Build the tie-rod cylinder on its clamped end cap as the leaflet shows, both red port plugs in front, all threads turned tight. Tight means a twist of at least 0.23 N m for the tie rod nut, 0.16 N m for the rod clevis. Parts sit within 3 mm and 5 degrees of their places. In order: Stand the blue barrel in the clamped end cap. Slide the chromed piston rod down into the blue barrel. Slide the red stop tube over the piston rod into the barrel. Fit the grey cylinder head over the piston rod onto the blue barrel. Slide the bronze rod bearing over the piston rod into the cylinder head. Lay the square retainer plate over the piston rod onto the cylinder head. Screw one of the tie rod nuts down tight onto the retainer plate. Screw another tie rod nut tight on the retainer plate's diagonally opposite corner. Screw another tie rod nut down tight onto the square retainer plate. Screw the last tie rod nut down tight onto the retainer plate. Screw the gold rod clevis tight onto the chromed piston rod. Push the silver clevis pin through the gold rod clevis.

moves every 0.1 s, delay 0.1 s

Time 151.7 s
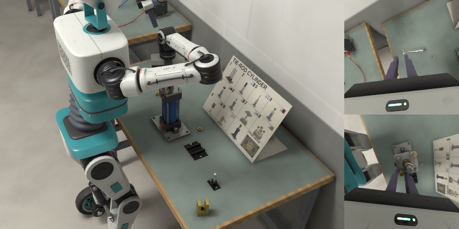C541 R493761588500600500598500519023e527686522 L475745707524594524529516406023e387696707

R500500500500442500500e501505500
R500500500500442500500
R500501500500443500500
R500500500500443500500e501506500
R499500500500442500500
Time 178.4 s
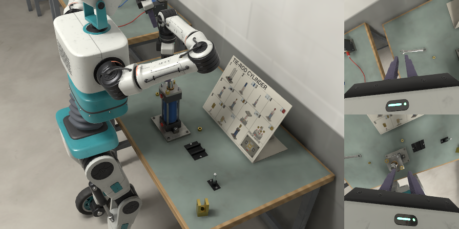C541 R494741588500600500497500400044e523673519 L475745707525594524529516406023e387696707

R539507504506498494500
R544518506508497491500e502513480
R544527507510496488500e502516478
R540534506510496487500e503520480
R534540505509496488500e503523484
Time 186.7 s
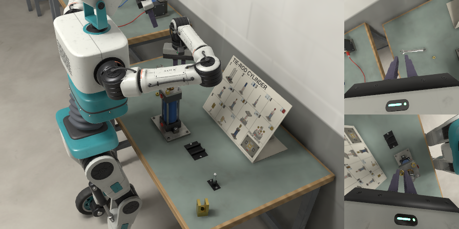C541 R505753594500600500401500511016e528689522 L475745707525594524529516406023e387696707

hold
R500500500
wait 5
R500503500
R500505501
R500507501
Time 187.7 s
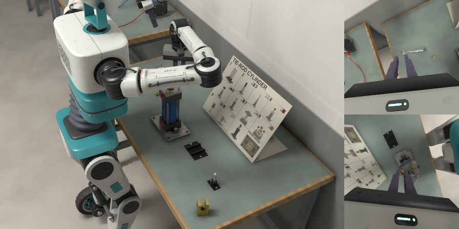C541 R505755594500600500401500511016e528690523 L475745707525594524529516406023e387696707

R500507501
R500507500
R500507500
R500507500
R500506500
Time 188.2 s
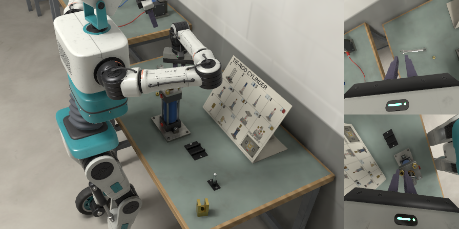C541 R505758594500600500401500511016e528692523 L475745707525594524529516406023e387696707

hold
hold
R499501499500524500500
R499501499500548500500
R499501499500557500500e499494500
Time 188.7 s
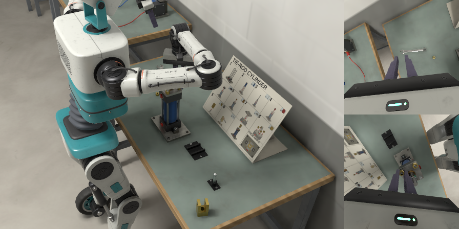C541 R505760595500600500403500525016e528692523 L475745707525594524529516406023e387696707

R499501499500558500500
R499501499500558500500
R499501499500558500500
R499501499500558500500e499493500
R499501500500558500500
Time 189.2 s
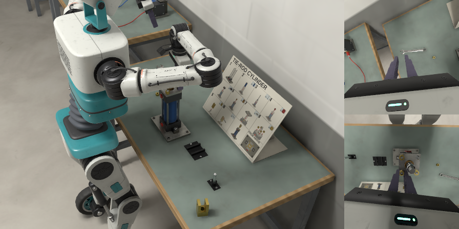C541 R505760594501600500477500597016e528690523 L475745707524594524529516406023e387696707

R499501500500558500500
R499501500500558500500
R499501500500558500500e499493499
R499501500500558500500
R499501500500557500500
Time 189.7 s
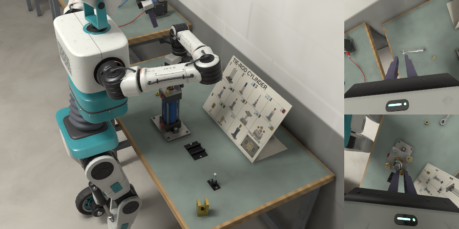C541 R505760594500600500576500565016e527687523 L475745707524594524529516406023e387696707

R499501500501557500500e498493500
R499501500500558500500
R499501500500558500500
R499501501500557500500e498492501
R499501501500557500500
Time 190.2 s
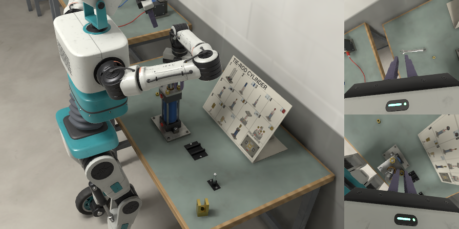C541 R505760594500600500593500462016e527683523 L475745707524594524529516406023e387696707

R499501501500558499500
R500501500500558499500
R500501500500557500500e497490501
R500501500500557500500
R500501500500558499500
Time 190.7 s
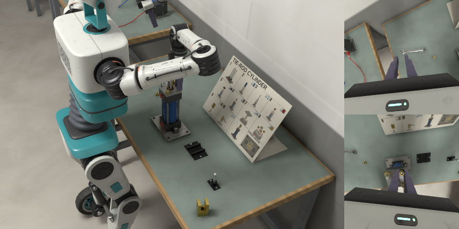C541 R505760594500600500510500400016e525678523 L475745707525594524529516406023e387696707

R500501500500554500510
R500501500500533500507
R500501500500512500500
hold
hold
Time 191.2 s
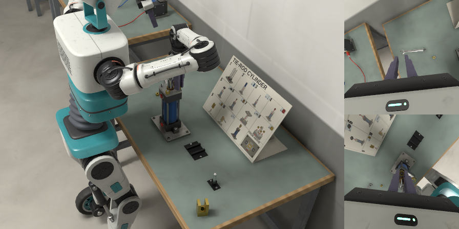C541 R505760594500600500440500420016e524675524 L475745707525594524529516406023e387696707

hold
R500500500
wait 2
R500500500500475500500
R500500500500451500500
R500500500500443500500e502506500
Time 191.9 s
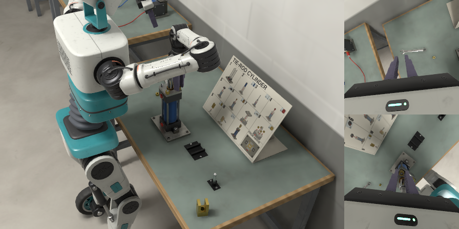C541 R505760594500600500453500412023e525676524 L475745707525594524529516406023e387696707

R501500500500443500500
R500500500500443500500
R500500500500442500500
R500500500500442500500
R500500500500443500500e501505500
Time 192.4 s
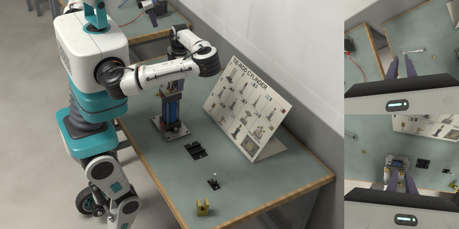C541 R505760594500600500556500417023e526681524 L475745707525594524529516406023e387696707

R499500499500443500500
R500500500500442500500
R500500500500442500500
R500500500500443500500e501505500
R500500500500443500500
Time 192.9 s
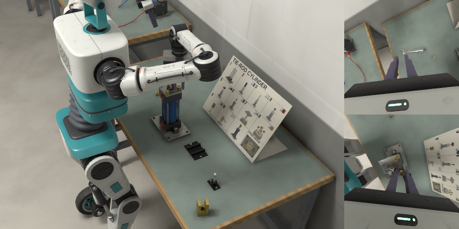C541 R505760594501600500599499511023e527685523 L475745707524594524529516406023e387696707

R500500500500442500500
R500501500500442501500
R500500500500442500500e501505499
R500500500500443500500
R500500500499443500500
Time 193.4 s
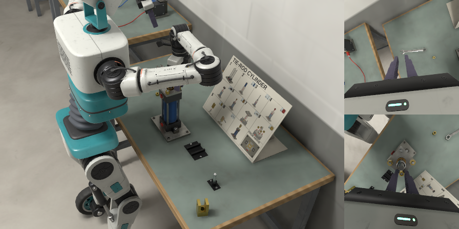C541 R505760594500600500536500593023e528689523 L475745707524594524529516406023e387696707

R500500500499442500500e501504501
R500500500500442500500
R500500500500443500500
R500500500500443500500
R500500500500442500500e500502501
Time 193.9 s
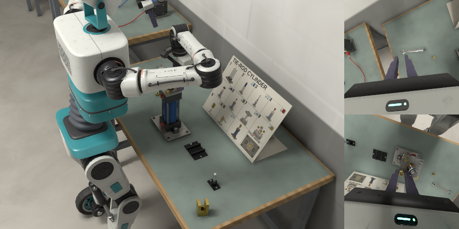C541 R505760594500600500434500575023e528692523 L475745707525594524529516406023e387696707

R500500500500446500477
R500500500500467500500
R500500500500488500500
hold
R499500500500504500500
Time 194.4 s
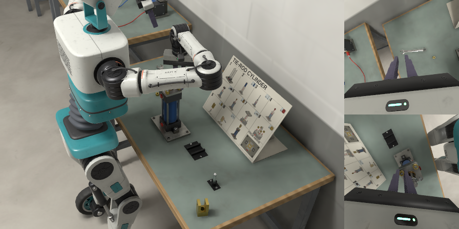C541 R505760594500600500401500511016e528693523 L475745707524594524529516406023e387696707

R499500500500525500500
R499500500500546500500
R499500500500556500500e499494501
R499500500500557500500
R499500500500557500500
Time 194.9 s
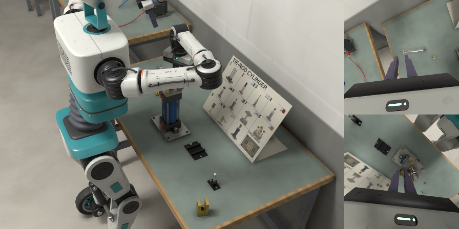C541 R505760594500600500423500564016e528692523 L475745707524594524529516406023e387696707

R499500500500558500500
R499500500500558500500e499492499
R499500500500557500500
R499500500500557500500
R499500500500558500500
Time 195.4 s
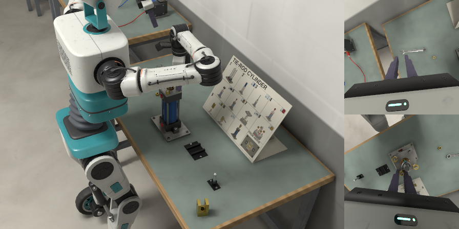C541 R505760594500600500520500598016e528689523 L475745707524594524529516406023e387696707

R499500500500558500500e499493499
R499500500500557500500
R499500500500557500500
R499500500500558500500e498492501
R499500500500558500500
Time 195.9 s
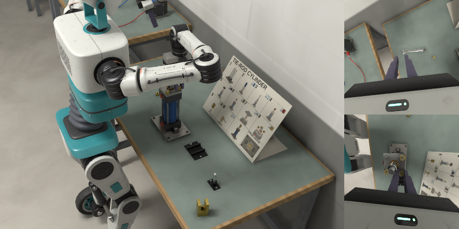C541 R505760594500600500596500527016e527686523 L475745707524594524529516406023e387696707

R499500500500558500500
R499500500500557500500
R499499500500557500500e498492501
R499499500500558500500
R499499500500558500500
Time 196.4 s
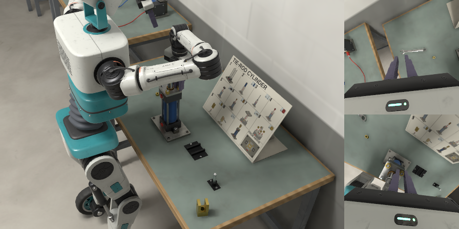C541 R505760594500600500569500427016e526682523 L475745707524594524529516406023e387696707

R499499500500557500500e496488502
R499499500500557500500
R499499500500558500500
R499499500500554500510
R499499500500533500507
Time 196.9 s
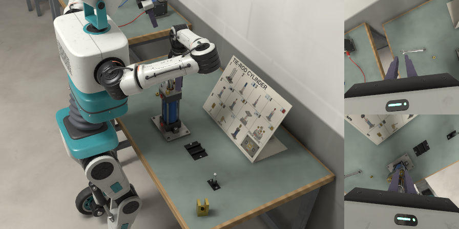C541 R505760594500600500467500406016e525677524 L475745707524594524529516406023e387696707

R499499500500512500500
hold
hold
hold
hold
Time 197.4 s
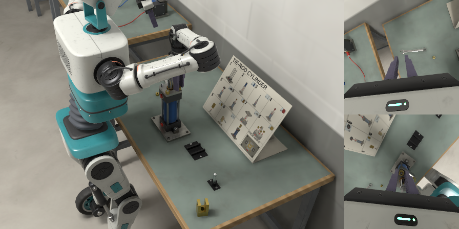C541 R505760594500600500440500420023e524676524 L475745707525594524529516406023e387696707

hold
R500500500500475500500
R500500500500451500500
R501500500500443500500e502506499
R501500500500443500500
R500500500500443500500
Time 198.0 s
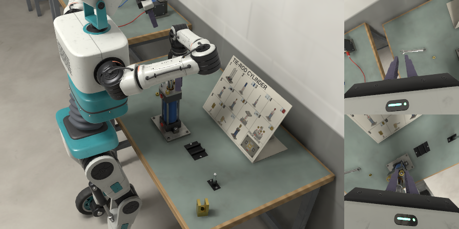C541 R505760594500600500494500400023e525678524 L475745707524594524529516406023e387696707

R500500500500442500500
R500500500500442500500
R500500500500443500500
R499501500500443500500e501504500
R500500500500442500500
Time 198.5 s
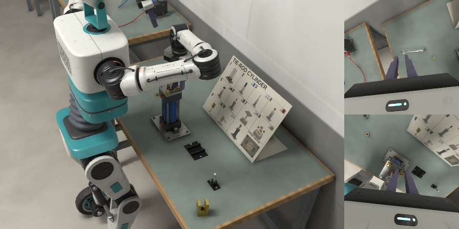C541 R505760594500600500586500448023e527683523 L475745707524594524529516406023e387696707

R500500500500442500500
R500500500500443500500
R500500500500442500500
R500500500500442500500e501504500
R500500500500443500500
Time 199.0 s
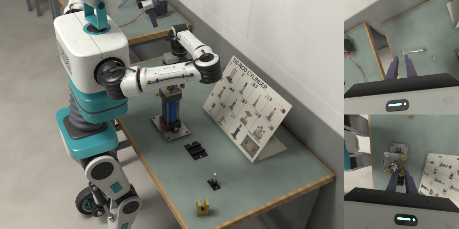C541 R505760594500600500585500552023e528687523 L475745707525594524529516406023e387696707

R500500500500443500500
R500500500499442500500
R500500500499442500500
R500500500500442500500e500503501
R500500500500443500500
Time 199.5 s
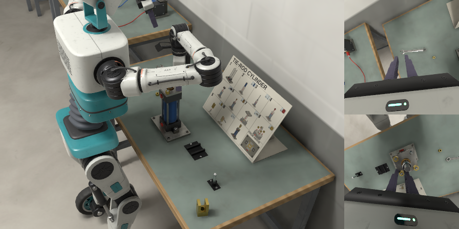C541 R505760594500600500493500600023e528690523 L475745707525594524529516406023e387696707

R500500500500443500500
R500500500500442500500
R500500500500442500500e500502501
R499500500500447500477
R500500500500467500500
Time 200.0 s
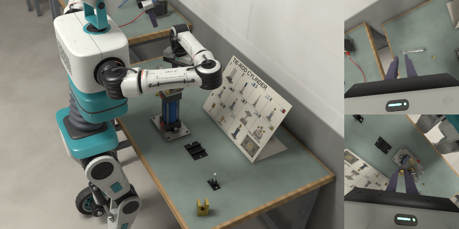C541 R505760594500600500408500540023e528692523 L475745707524594524529516406023e387696707

R500501500500488500500
R501500500
hold
hold
R499500500500504500500
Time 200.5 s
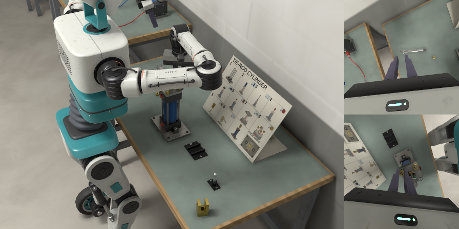C541 R505760594500600500401500511016e528693523 L475745707525594524529516406023e387696707

R499500500500524500500
R499500500500546500500
R499500500500556500500
R499500500500557500500e499493501
R499500500500557500500
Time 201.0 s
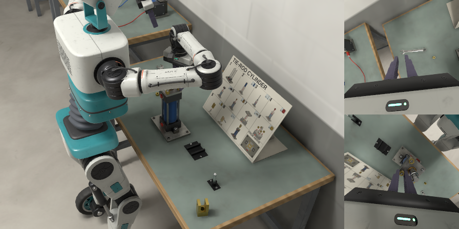C541 R505760594500600500423500564016e528692523 L475745707524594524529516406023e387696707

R499499500500558500500
R499499500500558500500
R499499500500557500500e499493500
R499499500500557500500
R499499500500558500500
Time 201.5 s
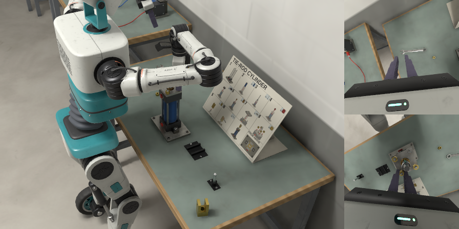C541 R505760594500600500520500598016e528689523 L475745707524594524529516406023e387696707

R499499500500558500500e498491501
R499499500500557500500
R499499500500557500500
R499499500500558500500
R499499500500558500500
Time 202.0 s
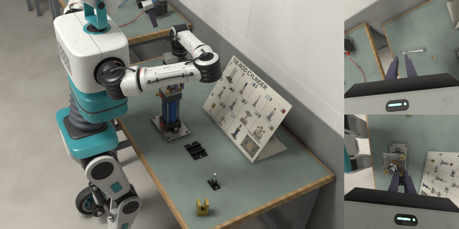C541 R505760594500600500596500527016e527686523 L475745707524594524529516406023e387696707

R499499500500558500500e498491500
R499499500500557499500
R499499500500557499500
R499499500500558500500
R499499500500558500500e497490501
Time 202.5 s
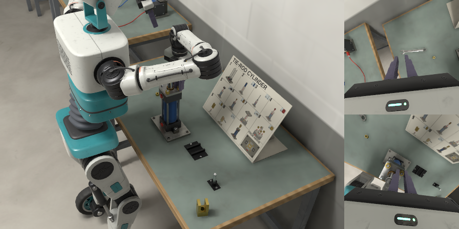C541 R505761594500600500569500427016e526682523 L475745707524594524529516406023e387696707

R499499500500557500500
R499499500500557500500
R499499500500558500500
R499499500500554500510
R499499500500533500507e497492502
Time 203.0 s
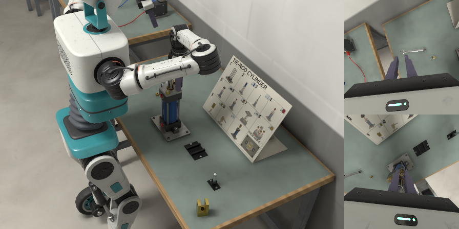C541 R505761594500600500467500406016e525678524 L475745707524594524529516406023e387696707

R499498500500512500500
hold
hold
hold
R501501500
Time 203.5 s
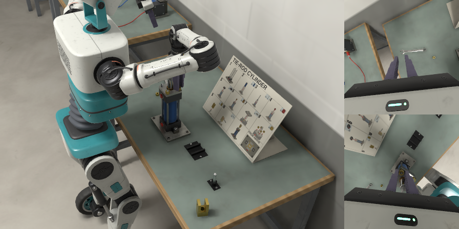C541 R505760594500600500440500420023e524675524 L475745707525594524529516406023e387696707

hold
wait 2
R500500500500475500500
R500500500500451500500
R500500500500443500500
R500500500500443500500
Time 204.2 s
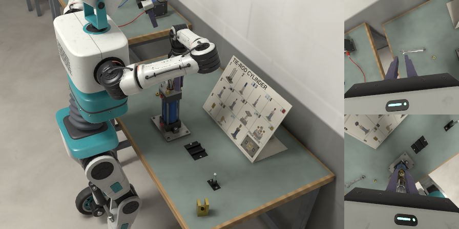C541 R505760594500600500473500404023e525678524 L475745707525594524529516406023e387696707

R500499500500443500500e502507499
R500500500500442500500
R500500500500442500500
R500500500500443500500e501504500
R500500499500443500500
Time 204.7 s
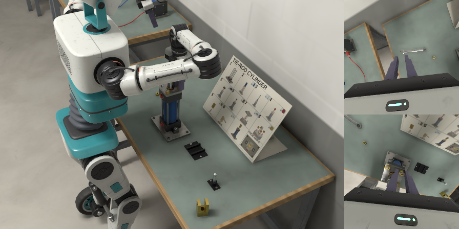C541 R505760594500600500573500431023e527683523 L475745707524594524529516406023e387696707

R500500500500442500500
R500500500500442500500
R500500500500442500500
R499500500500443500500e501505500
R500500500500443500500
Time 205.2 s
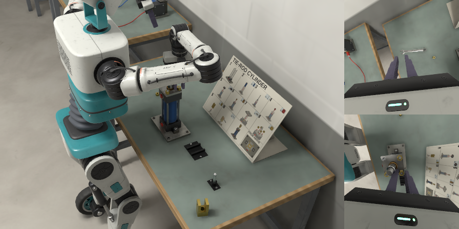C541 R505760594500600500594500533023e527686523 L475745707524594524529516406023e387696707

R500500500500442500500
R500501500500442500500
R500500500499443500500e501503501
R500500500499443500500
R500500500500442500500
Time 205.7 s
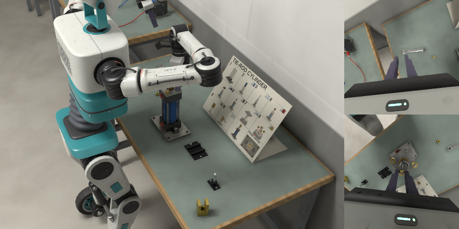C541 R505760594500600500515500599023e528689523 L475745707525594524529516406023e387696707

R500500500500442500500
R500500500500443500500e500503501
R500500500500443500500
R500500500500442500500
R500500500500446500477
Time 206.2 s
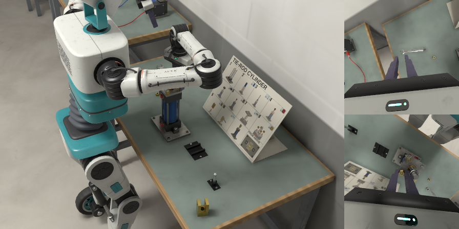C541 R505760594500600500419500559023e528692523 L475745707524594524529516406023e387696707

R500500500500467500500
R500500500499488500500
hold
hold
hold
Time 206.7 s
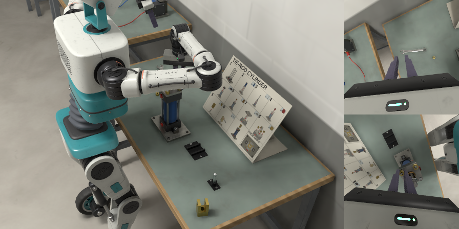C541 R505760594500600500401500511016e529694523 L475745707525594524529516406023e387696707

R499500500500505499500
R499500500500525499500e499493501
R499500500500546500500
R499500500500555500500
R499500500500557500500
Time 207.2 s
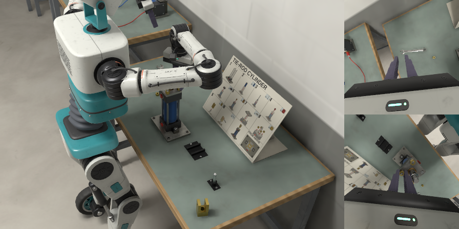C541 R505760594500600500416500555016e528692523 L475745707524594524529516406023e387696707

R500500500500557500500
R500500500500558500500e499493500
R500500500500558500500
R500500500500557500500
R500500500500557499500
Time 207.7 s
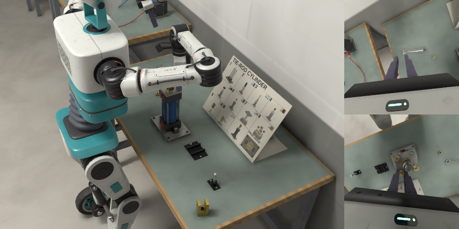C541 R505760594500600500510500600016e528690523 L475745707525594524529516406023e387696707

R500500500500558499500e499493500
R500500500500558500500
R500500500500558500500
R500500500500558500500e498491500
R499500500500557500500
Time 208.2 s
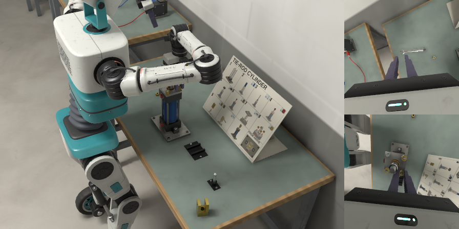C541 R505760594500600500593500537016e528687523 L475745707524594524529516406023e387696707

R499500500500557500500
R499499500500558500500
R499499500500558500500
R499499500500557500500e498491500
R499499500500557500500
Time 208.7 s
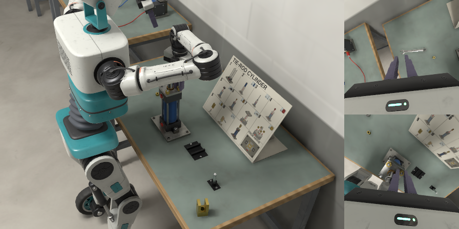C541 R505760594500600500576500435016e527683523 L475745707524594524529516406023e387696707

R499499500500558500500
R499499500500558500500
R499499500500557500500e496489502
R499499500500557500500
R499499500500554500510
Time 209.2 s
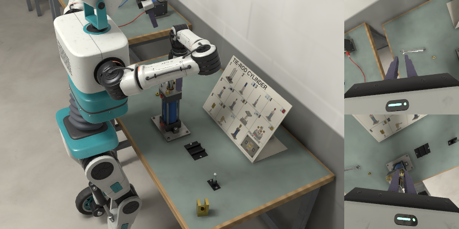C541 R505760594500600500478500403016e525678523 L475745707524594524529516406023e387696707

R499499500500534500507
hold
hold
hold
hold
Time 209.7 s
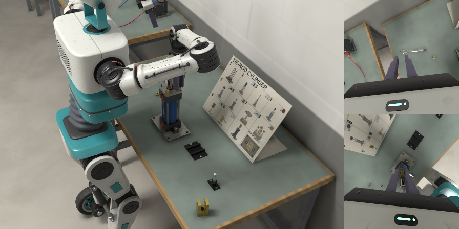C541 R505760594500600500441500420023e524676524 L475745707525594524529516406023e387696707

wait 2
R500500500500476500500
R500500500500452500500
R501500500500443500500e502506500
R501500500500443500500
R500500500500443500500
